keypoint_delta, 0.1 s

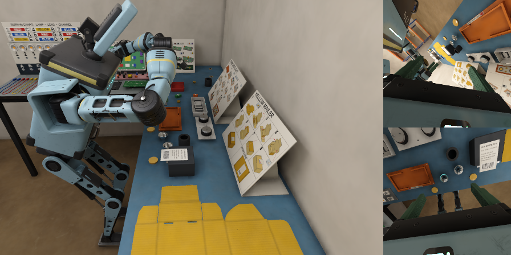R -111 424 930, 0 100 0, 7 0 -100, 110. L -183 415 1279, 3 52 -86, 80 50 33, 110. Base. Camera 700, 0 55 84, 100 -1 0

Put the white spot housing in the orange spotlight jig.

R500501500500499500500499500 L500504499500521527477562534 B500500500
